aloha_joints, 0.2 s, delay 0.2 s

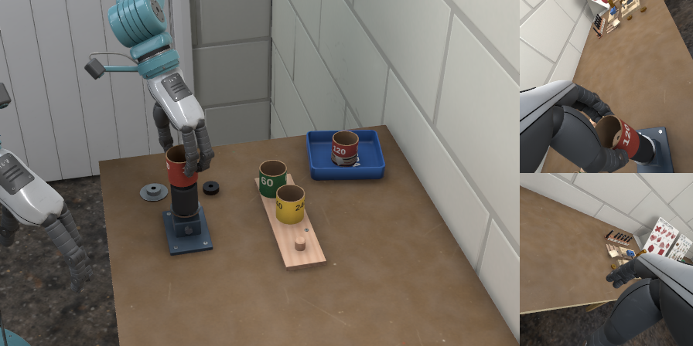R joints 74 17 -44 102 33 -109 49, 565 -103 262, 0 0 -100, 100 0 0, 96, tips 15 -12 123, 21 106 124, 4 106 125. L joints 81 66 -79 123 54 -63 49, 495 249 150, 0 0 -100, -97 24 0, 41, tips 15 -18 124, 24 -73 126, 7 -73 125. Torso joints 274. Base. Camera 1141 -562 916, -42 67 -61, 85 53 0
[1.417, 1.148, -1.379, 2.139, 0.948, -1.103, 0.853, 0.42, 0.015, -0.018, 0.124, 0.024, -0.073, 0.126, 0.007, -0.073, 0.125, 1.291, 0.304, -0.768, 1.779, 0.580, -1.904, 0.851, 1.00, 0.015, -0.012, 0.123, 0.021, 0.106, 0.124, 0.004, 0.106, 0.125, 0.274, 0.000, 0.000, 0.000]

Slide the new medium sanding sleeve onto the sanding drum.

[1.410, 1.147, -1.381, 2.137, 0.941, -1.097, 0.854, 0.27, 0.016, -0.025, 0.123, 0.024, -0.069, 0.125, 0.007, -0.069, 0.124, 1.291, 0.304, -0.768, 1.779, 0.580, -1.904, 0.851, 1.00, 0.015, -0.012, 0.123, 0.021, 0.106, 0.124, 0.004, 0.106, 0.125, 0.274, 0.000, 0.000, 0.000]
